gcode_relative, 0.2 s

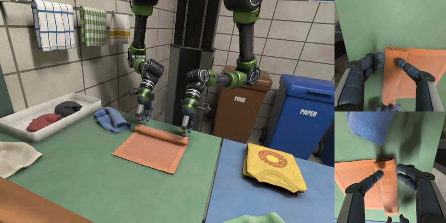R 316 -89 858, 8 0 -100, -100 0 -8, 29, tips 0 -24 145, 12 22 147, -12 22 146. L 316 118 855, 8 0 -100, 100 0 8, 28, tips 0 23 145, 12 -22 147, -12 -22 146. Base. Camera 1011 264 1273, -86 -29 -43, -36 93 8

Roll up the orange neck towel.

T1 G91 G1 X-3.0 Y-0.3 Z-10.1 A0.1 B-2.1 C-0.1 S31.8
T2 G91 G1 X-3.8 Y0.2 Z-9.7 A0.1 B-2.1 C0.1 S31.3
